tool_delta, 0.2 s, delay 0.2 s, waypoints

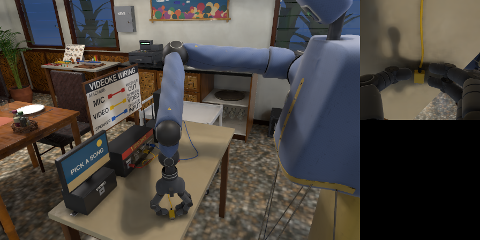R -54 740 724, 0 100 -2, 99 0 14, 31, tips 0 -27 158, 15 26 160, -15 26 160. Base. Camera 747, -1 42 91, 100 3 0

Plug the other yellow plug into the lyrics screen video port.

R501500508500500500501t500500500i500500500m500499500 B500500500
